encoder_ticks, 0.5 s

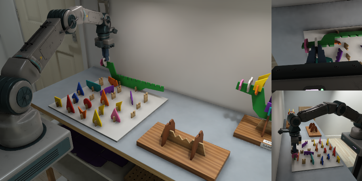R joints -17 61 -5 45 3 75 17, 731 173 155, -1 -4 -100, -6 -100 4, 5. Torso joints 519. Base. Camera -261 -702 653, 73 49 -48, 55 -83 -2
1855,2743,1990,2564,2078,2897,2244,5,519,0,0,2048

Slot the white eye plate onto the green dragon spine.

1873,2726,2003,2587,2093,2882,2226,15,519,0,0,2048
